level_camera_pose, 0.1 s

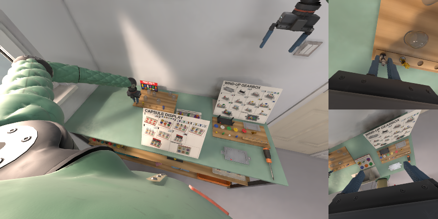R 530 243 558, 0 100 0, 93 0 -38, 110. L -263 785 704, 0 100 0, 97 0 -25, 22. Base. Head 22 52. Camera 837, 0 79 61, 100 0 0
R633561389500600500593500462110 L434696426500600500597500475022 B500500500 E500500

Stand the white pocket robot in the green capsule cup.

L436690425500600500597500476012
